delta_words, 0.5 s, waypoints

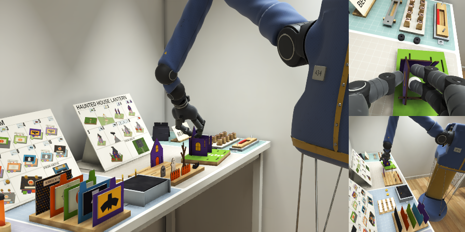R 81 451 2246, 29 77 56, 92 -7 -38, 11, tips 0 -17 176, 15 15 178, -15 16 178. Base. Camera 551, 0 17 99, 100 0 0

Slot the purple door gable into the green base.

R left 6 up 60 near 9 ccw 1 tipleft 5 open 1t500499500i500501500m500501500 B500500500
